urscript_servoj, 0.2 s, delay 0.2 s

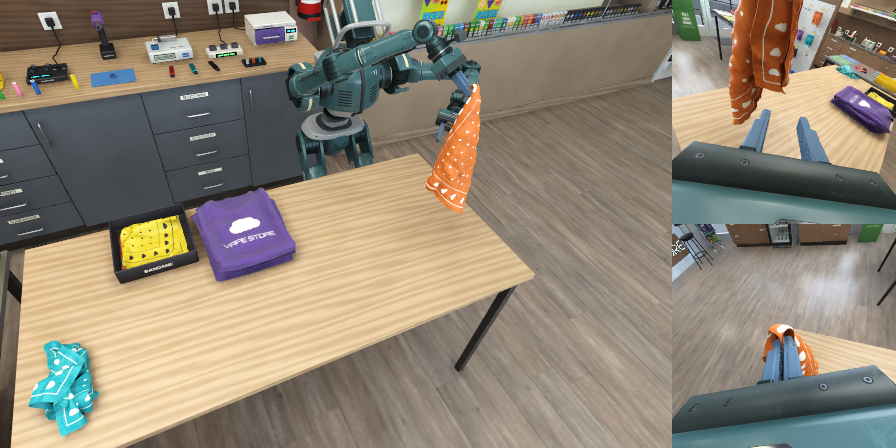R joints 127 -4 -83 37 -88 69 19, 628 68 553, 73 38 -58, 47 -88 1, 3. L joints 90 73 -84 122 89 -23 6, 501 158 285, 63 -70 -32, -73 -68 4, 38. Torso joints 353. Base. Camera 1435 -766 1102, -61 33 -72, 42 90 6
servoj([2.2105, -0.0615, -1.4493, 0.6517, -1.5278, 1.2029, 0.3340]) # right
rq_move(249) # right
servoj([1.5629, 1.2719, -1.4742, 2.1358, 1.5512, -0.4074, 0.1081]) # left
rq_move(167) # left
set_torso([0.353])
set_base([0.000, 0.000, 0.0000])

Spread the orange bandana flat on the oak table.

servoj([2.2105, -0.0597, -1.4488, 0.6546, -1.5275, 1.2021, 0.3339]) # right
rq_move(255) # right
servoj([1.4544, 1.2076, -1.3964, 2.0270, 1.8804, -0.3000, -0.3251]) # left
rq_move(176) # left
